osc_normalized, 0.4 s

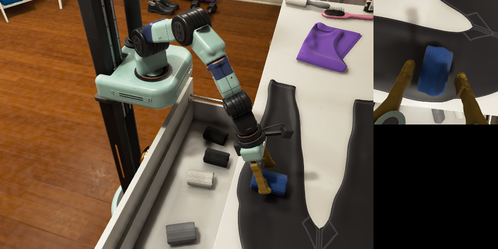R 454 -212 255, 45 -8 -89, 0 -100 9, 78. Camera 427 -748 932, -23 67 -70, 95 32 -1

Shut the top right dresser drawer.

[-0.464, -0.034, 0.206, 0.020, -0.002, 0.000, -0.37]
